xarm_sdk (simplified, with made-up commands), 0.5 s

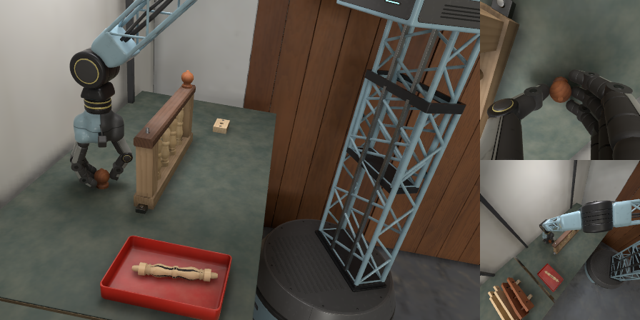R 847 105 41, 0 0 -100, 100 8 0, 36, tips 0 -30 176, 30 23 178, 0 29 178, -30 23 178. Camera 772 954 571, -28 -83 -49, -96 25 13
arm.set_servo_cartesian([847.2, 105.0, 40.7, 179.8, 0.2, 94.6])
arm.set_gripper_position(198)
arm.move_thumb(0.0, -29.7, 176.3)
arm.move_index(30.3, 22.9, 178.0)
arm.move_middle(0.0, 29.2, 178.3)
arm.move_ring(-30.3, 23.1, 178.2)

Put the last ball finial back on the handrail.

arm.set_servo_cartesian([847.5, 105.2, 73.7, 179.8, 0.2, 104.8])
arm.set_gripper_position(91)
arm.move_thumb(0.0, -0.4, 165.4)
arm.move_index(30.3, 9.1, 172.6)
arm.move_middle(0.0, 4.5, 170.3)
arm.move_ring(-30.3, 8.3, 172.8)
